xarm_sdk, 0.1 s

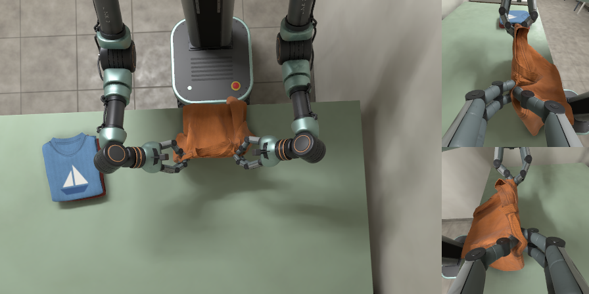R 525 -97 145, 0 74 -67, 100 0 0, 0, tips 0 -3 141, 12 8 144, -12 8 144. L 524 76 145, 0 -74 -68, -100 0 0, 0, tips 0 4 142, 12 -8 145, -12 -8 145. Base. Camera 568 10 1215, -6 1 -100, 5 100 1
right.set_servo_cartesian([524.8, -97.1, 145.4, -179.8, -47.8, 90.0])
right.set_gripper_position(0)
right.move_thumb(0.0, -3.0, 140.6)
right.move_index(11.5, 7.8, 144.4)
right.move_middle(-11.5, 7.7, 143.9)
left.set_servo_cartesian([524.4, 76.0, 144.8, 179.8, -47.4, -89.6])
left.set_gripper_position(0)
left.move_thumb(0.0, 3.8, 142.0)
left.move_index(11.5, -8.3, 144.8)
left.move_middle(-11.5, -8.3, 145.3)
base.move(0.0, 0.0, 0.0)

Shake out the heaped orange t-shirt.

right.set_servo_cartesian([546.7, -97.3, 134.5, -180.3, -45.7, 90.0])
right.move_thumb(0.0, 10.6, 132.7)
right.move_index(11.5, -4.7, 138.6)
right.move_middle(-11.5, -4.8, 137.8)
left.set_servo_cartesian([546.5, 75.3, 134.4, 179.7, -45.7, -89.6])
left.move_thumb(0.0, -13.2, 131.9)
left.move_index(11.5, 5.9, 137.9)
left.move_middle(-11.5, 7.1, 138.0)
base.move(-0.2, 0.0, 0.0)
